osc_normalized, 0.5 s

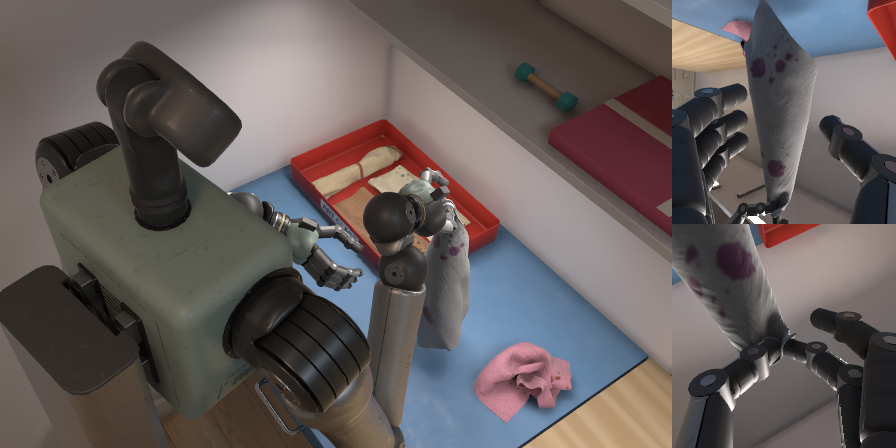R 537 -91 396, 81 13 -57, 14 90 42, 0, tips 0 -11 145, 23 30 147, 0 6 144, -23 30 147. L 453 41 207, 50 -75 -43, 83 55 0, 59, tips 0 39 145, 23 -37 147, 0 -38 147, -23 -38 147. Base. Camera -284 -606 1349, 50 47 -73, 69 -73 1

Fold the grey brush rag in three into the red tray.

[0.003, 0.009, -0.005, -0.295, -0.052, 0.259, 1.00, 0.000, 0.000, 0.000, 0.000, 0.000, 0.000, 0.000, 0.000, 0.000, 0.000, 0.000, 0.000, 0.000, 0.000, 0.000, 0.000, 0.000, 0.000, 0.05, 0.000, 0.000, 0.000, 0.000, 0.000, 0.000, 0.000, 0.000, 0.000, 0.000, 0.000, 0.000, 0.000, 0.000, 0.000]
